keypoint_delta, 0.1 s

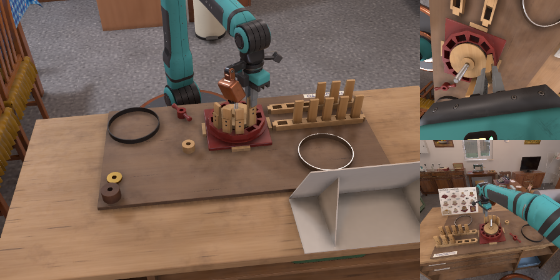R 91 876 1167, 0 100 0, 60 0 -80, 11. Camera 1049, -3 66 75, 100 4 0

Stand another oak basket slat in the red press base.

R497509498508501491494501508
